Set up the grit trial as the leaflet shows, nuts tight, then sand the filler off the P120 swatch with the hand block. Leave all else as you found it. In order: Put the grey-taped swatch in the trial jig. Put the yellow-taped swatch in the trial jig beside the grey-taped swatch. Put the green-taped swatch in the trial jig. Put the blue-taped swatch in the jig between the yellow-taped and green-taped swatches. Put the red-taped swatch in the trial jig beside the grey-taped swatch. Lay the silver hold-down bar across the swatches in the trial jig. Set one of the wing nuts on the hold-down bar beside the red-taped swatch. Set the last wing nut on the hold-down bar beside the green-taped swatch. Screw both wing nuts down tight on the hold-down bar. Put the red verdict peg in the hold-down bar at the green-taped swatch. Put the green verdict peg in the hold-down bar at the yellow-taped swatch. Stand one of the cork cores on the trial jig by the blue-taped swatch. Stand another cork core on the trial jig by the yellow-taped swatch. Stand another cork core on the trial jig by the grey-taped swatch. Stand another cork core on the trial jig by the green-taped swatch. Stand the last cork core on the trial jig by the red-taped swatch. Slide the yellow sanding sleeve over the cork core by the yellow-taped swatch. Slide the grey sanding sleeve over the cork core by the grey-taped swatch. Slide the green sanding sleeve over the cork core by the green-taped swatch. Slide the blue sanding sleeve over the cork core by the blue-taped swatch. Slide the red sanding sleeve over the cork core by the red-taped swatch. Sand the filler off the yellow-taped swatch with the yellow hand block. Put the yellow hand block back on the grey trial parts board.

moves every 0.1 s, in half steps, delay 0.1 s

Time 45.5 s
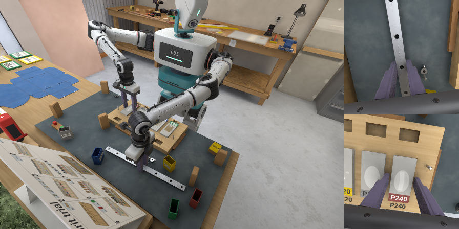C540 R451656437500600500415500552057e403567492 L481662349500600500544500590022e541583393

R498470504e499482512 L500470500
R488450515500508500478e495472528 L500440500
R469442539500530500500e483472560 L500408500
R448452562500552500500e473482590 L498394514
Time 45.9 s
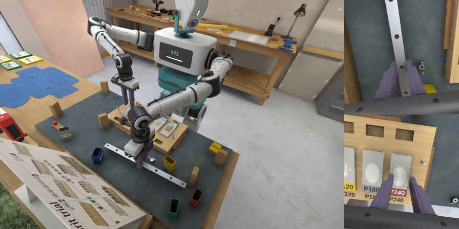C540 R448646441500600499420500560035e401562499 L481651349500600500544500590022e542577393

R437474575500568500500e472496605 L495400544500502500500
R434492581502578500500 L491424574500504500500e534440498
R434504581502582500500 L489462597502506500500e536448500
R434512581502580500500 L489494613502506500500
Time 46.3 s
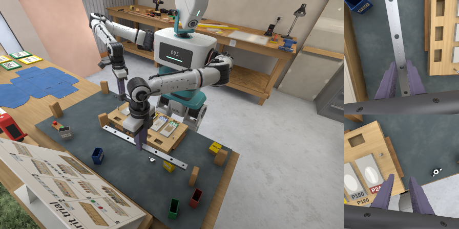C540 R434643458500600499464501593035e396564523 L479635363499600499546501589022e549564393

R434518581502572500500 L488512621502506498500
R443522572502560500500 L486518621
R460528550502540500500 L486522619502504500500
R477526527502520502500 L486524617502506500500e487488509
